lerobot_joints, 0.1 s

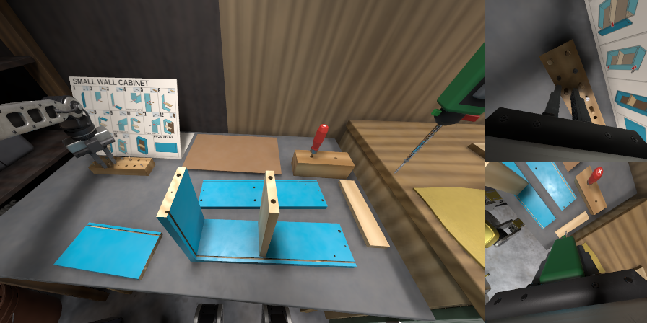R joints 155 59 -124 98 123 -110 149, 359 -332 383, 0 0 -100, 91 -42 0, 42. L joints 91 47 -116 42 -69 74 41, 540 487 51, 1 0 -100, 76 -65 1, 20. Torso joints 384. Base. Head 0 44. Camera 122 0 461, 72 0 -70, 0 -100 0
{"right_j1.pos": 155.1, "right_j2.pos": 59.4, "right_j3.pos": -124.2, "right_j4.pos": 97.8, "right_j5.pos": 123.2, "right_j6.pos": -110.0, "right_j7.pos": 149.5, "right_grip.pos": 38, "left_j1.pos": 91.1, "left_j2.pos": 47.0, "left_j3.pos": -116.5, "left_j4.pos": 41.6, "left_j5.pos": -69.4, "left_j6.pos": 73.5, "left_j7.pos": 41.1, "left_grip.pos": 18, "t1.pos": 384.1, "forward.pos": 0.0, "left.pos": 0.0, "turn_left.pos": 0.0, "pan.pos": 0.0, "tilt.pos": 44.1}

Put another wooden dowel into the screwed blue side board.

{"right_j1.pos": 155.1, "right_j2.pos": 59.3, "right_j3.pos": -124.2, "right_j4.pos": 97.7, "right_j5.pos": 123.3, "right_j6.pos": -110.0, "right_j7.pos": 149.5, "right_grip.pos": 29, "left_j1.pos": 91.2, "left_j2.pos": 47.2, "left_j3.pos": -116.5, "left_j4.pos": 42.0, "left_j5.pos": -69.5, "left_j6.pos": 73.4, "left_j7.pos": 41.2, "left_grip.pos": 18, "t1.pos": 384.2, "forward.pos": -0.1, "left.pos": 0.0, "turn_left.pos": 0.0, "pan.pos": 0.0, "tilt.pos": 44.1}
